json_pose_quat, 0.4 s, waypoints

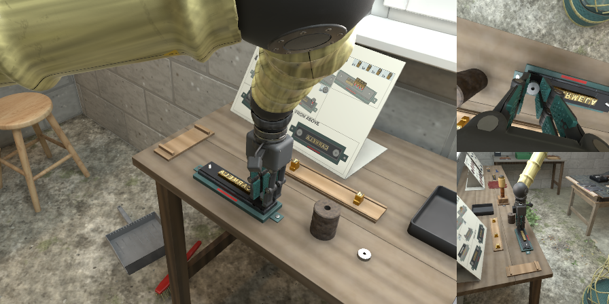R 702 -418 818, 0 0 -100, 8 100 0, 22. Base. Camera 150 -764 1416, 62 50 -61, 63 -77 0
{"arm": {"position": [0.702, -0.418, 0.818], "rotation": [0.001, 0.038, 0.999, -0.002], "gripper": 0.022}, "base": [0.000, 0.000, 0.000]}

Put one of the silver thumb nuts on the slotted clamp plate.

{"arm": {"position": [0.702, -0.417, 0.812], "rotation": [-0.004, 0.039, 0.999, -0.002], "gripper": 0.001}}
